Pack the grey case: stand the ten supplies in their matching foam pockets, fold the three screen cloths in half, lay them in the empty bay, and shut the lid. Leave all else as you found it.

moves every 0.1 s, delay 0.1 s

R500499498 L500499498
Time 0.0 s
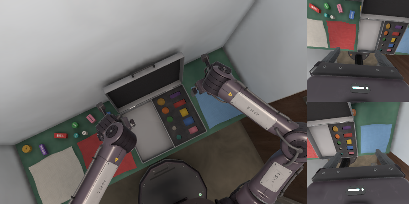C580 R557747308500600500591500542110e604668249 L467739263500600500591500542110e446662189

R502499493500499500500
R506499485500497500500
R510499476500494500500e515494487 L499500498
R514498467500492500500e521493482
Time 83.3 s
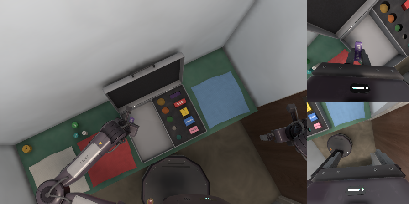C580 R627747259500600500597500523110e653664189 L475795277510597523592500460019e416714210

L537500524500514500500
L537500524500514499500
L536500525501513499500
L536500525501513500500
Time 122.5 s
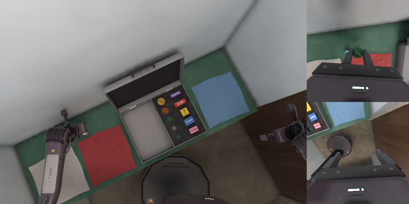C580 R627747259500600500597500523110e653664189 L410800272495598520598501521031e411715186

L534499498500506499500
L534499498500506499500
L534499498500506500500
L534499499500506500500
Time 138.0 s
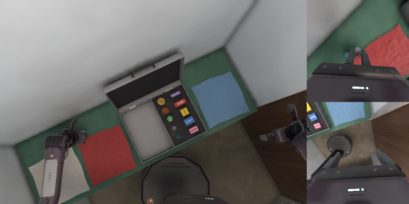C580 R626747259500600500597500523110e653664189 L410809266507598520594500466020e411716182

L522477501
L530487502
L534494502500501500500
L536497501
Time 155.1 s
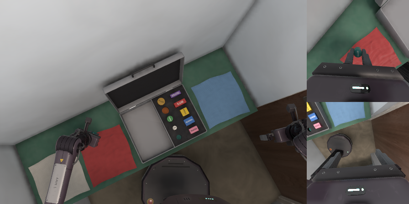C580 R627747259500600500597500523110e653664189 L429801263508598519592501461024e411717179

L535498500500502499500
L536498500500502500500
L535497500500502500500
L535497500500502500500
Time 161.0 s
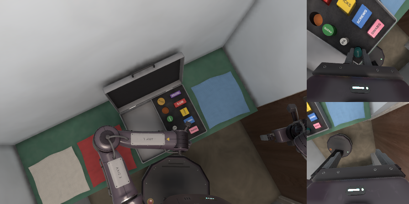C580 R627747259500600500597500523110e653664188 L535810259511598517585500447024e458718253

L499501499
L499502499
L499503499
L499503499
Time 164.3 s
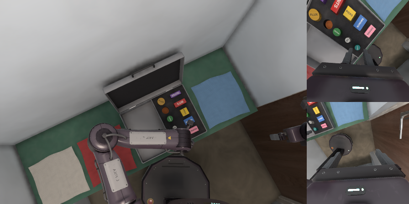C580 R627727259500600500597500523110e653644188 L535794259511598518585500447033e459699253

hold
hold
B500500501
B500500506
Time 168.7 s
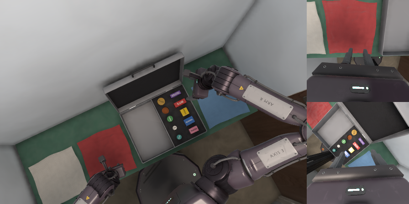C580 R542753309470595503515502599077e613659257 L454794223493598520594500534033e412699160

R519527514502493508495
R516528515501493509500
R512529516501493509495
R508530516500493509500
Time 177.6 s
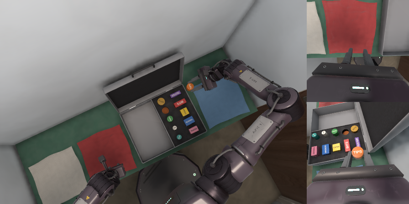C580 R548795320434572478468500595034e607687279 L454794223493598519594500534033e411699159

R477499475500498500500
R475500477
R474501478500499500500
R474500478
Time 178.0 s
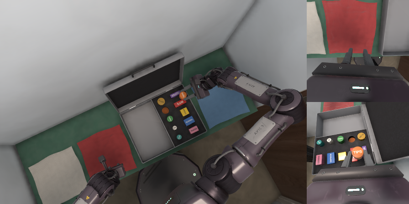C580 R538796310435572476466500594034e609686277 L454794223493598519594500534033e411699159

R474500478
R474500479501499500500
R474500479
R475505479500499500500
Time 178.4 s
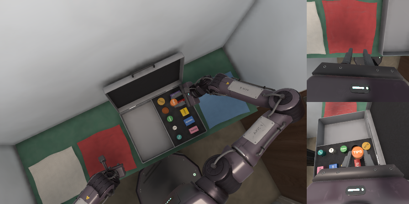C580 R526796301435572476465499594034e608687278 L454794223493598519594500534033e411699160

R478512481
R487518488
R495521494
R500518497
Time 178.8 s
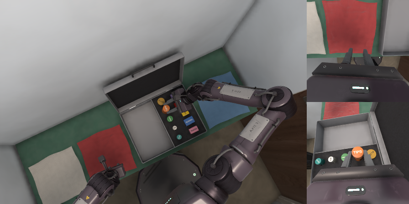C580 R518803294435572475464500593034e605693281 L454794223493598519594500534033e412699160

R500513499
R501509499
R500506498
R500503499
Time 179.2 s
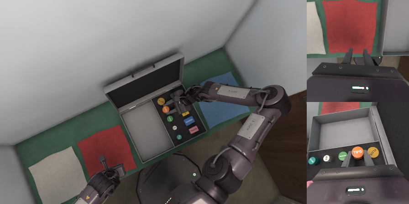C580 R518808294435572475464500593034e603697283 L454794224493598519594500534033e412699160

R500502499
R501502499
hold
R500500498
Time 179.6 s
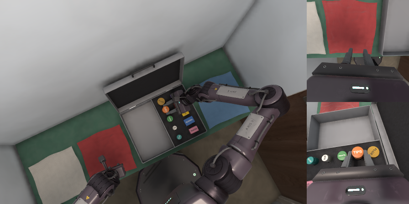C580 R518810294435572475464500593034e602698283 L454794223493598519594500534033e412699160

R500500498
hold
hold
R500499499
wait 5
R501500499
hold
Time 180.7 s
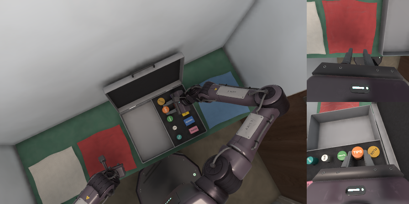C580 R518810294435572475464500593034e602698284 L454794223493598519594500534033e412699160

R500500499
R500500499
R500500499
R500500499
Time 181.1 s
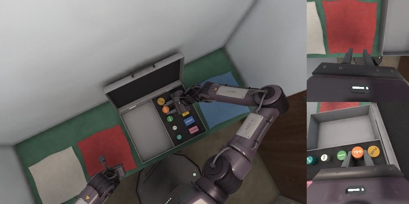C580 R518811295435572475464500593034e602698284 L454794223493598519594500534033e412699160

R500501499
hold
R500501498
R500501498
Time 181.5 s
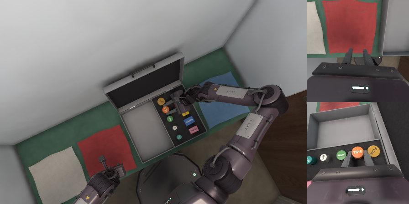C580 R518811295435572475464500593034e602699284 L454794223493598519594500534033e412699160

R500501499
R500501499
R500501499
R500501499
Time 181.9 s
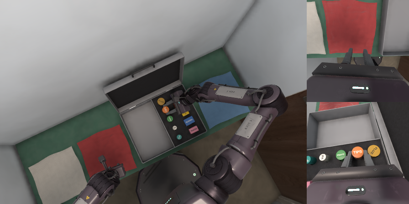C580 R518812295435572475464500593034e601700284 L454794223493598519594500534033e412699160

R500501498
hold
R501500499
hold
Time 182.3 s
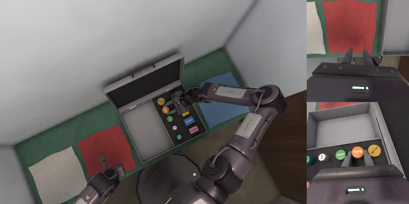C580 R518813294435572475464500593034e601700284 L454794223493598519594500534033e412699160

hold
hold
R500499499500500500510
R500499499500500500506
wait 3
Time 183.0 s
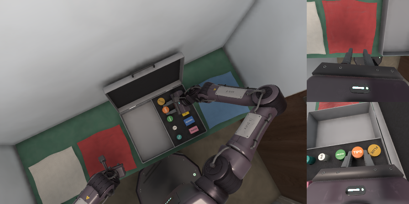C580 R518813295435572475464500593035e601700284 L454794223493598519594500534033e412699160

hold
hold
hold
R501497499
R502494499
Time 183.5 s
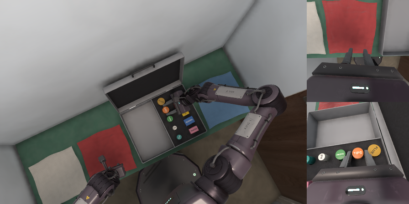C580 R518813295435572475464500593040e601700284 L454794223493598519594500534033e412699160

R503490500
R504487500
R505482501
R503478500
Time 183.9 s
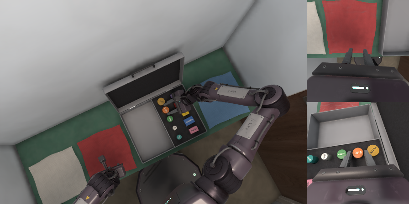C580 R519810295435572475464500593040e603697283 L454794223493598519594500534033e412699160

R496476497500503499500 L500500498
R488478493500507497503 L499501497500499500504
R482485491500511495500 L498502496
R478490490500514494500 L498502496500499500506
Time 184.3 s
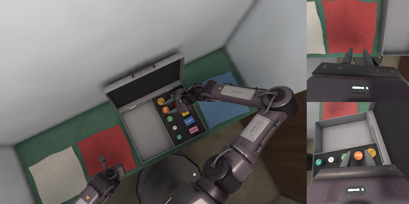C580 R518800294436574479469501595040e606691280 L454794223493598519594500534033e411700159

R476493488499515493500 L498502496
R475495487499515493500 L499502496499499500508
R474495488500515493500 L499503496
R475495488500516493503 L498503496500499499500
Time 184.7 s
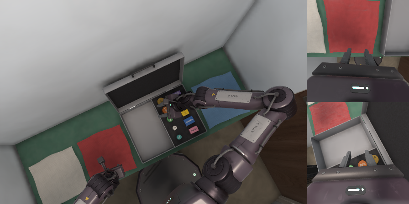C580 R507797290440580492491504600043e605692281 L453796222493598518593500535041e411700159

R474494487500515493500 L498502496500499499500
R474494486500515493500 L499502496499499500505
R475495486499515493500 L499502496499499500500
R475495487499515494503 L499503496
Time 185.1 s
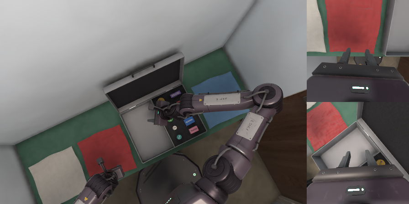C580 R495795285449586505515504599046e599701286 L452797221493598517593500537046e411701158

R475495487500515493500e459527517 L498503496500499500500
R475495486500515493500 L498502496500499500504
R474496487500516493500 L498502496500499500500
R474499486499516493500 L498502495499499500500
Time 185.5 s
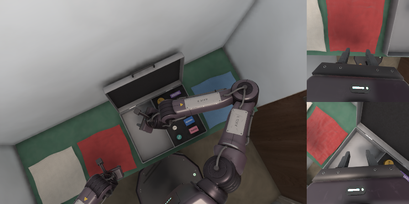C580 R484793280460590514537502593049e582712293 L451798220493598517592500538050e411702157

R469501485498515495500 L498503495
R464504483497515496500e433513499 L498503495
R462507482496515496500e432502497 L498503495
R462508483497515496500e437501491 L498503495
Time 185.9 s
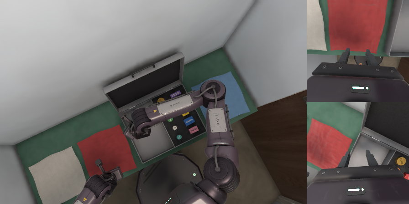C580 R470794274471594519558501581049e555722295 L450800218493599516592500539050e411702156

R463509484497515496500e443505484 L498504495
R463509483496515497500e448507479 L498503496
R463509483496515497500e451506476 L499504496
R462509483496515497500 L499505496
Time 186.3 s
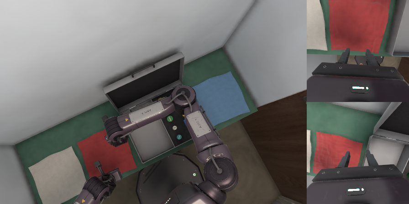C580 R453798267482596520575501566049e529723289 L449801216493599516592500539050e410703154

R463510484497515497500 L499506496
R465511485497514498500 L499507497
R471518487497512498500 L499514497
R478527490498509499500 L499521497
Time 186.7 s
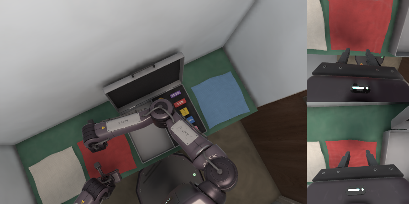C580 R436803260491598517588500547049e509724276 L448804215493599516592500539050e410704153

R489532495 L500527498e502514501
R498531500 L501530499e503514504
R502526501500500500500 L502526500e503513504
R502518501 L502518500e503510503
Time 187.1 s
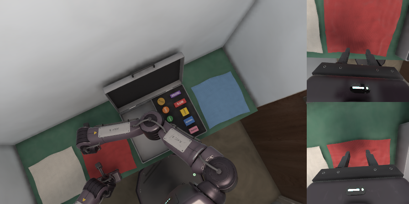C580 R429816257494598516592499540049e503728266 L447816214493599516592500539050e411710153

R502509500 L501509500e501505501
R502502500 Le500502500
hold
hold
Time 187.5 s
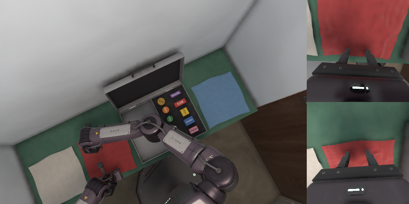C580 R429821258494598516592499540049e502730264 L448821214493599516592500539050e412713154

hold
hold
R502499501 L502499501
R502499502
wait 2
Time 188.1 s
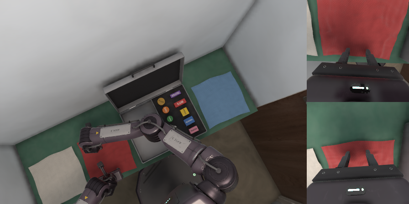C580 R429821258494598516592499540049e503730265 L448821214493599516592500539050e412713154

L501499500
hold
R502502499 L501502500
R502506500 L501506500
R501509500 L501508500
R501509500 L501508500
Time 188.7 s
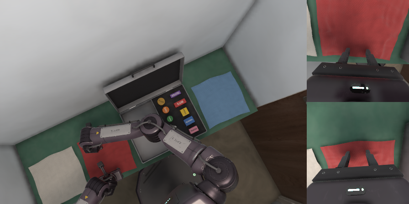C580 R429823258494598516592499539049e502730264 L448823215493599516592500539050e412714154

R501507500
R501504500
R502502500
R502502500 L501500500
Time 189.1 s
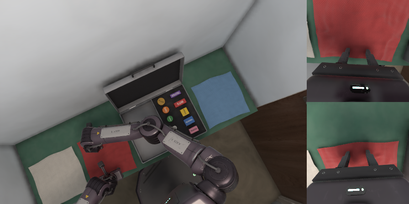C580 R429826259494598516592499539049e502732263 L448825215493599516592500539050e413715154

R501503501 L501501500
L501501500
L501501501
L501502501
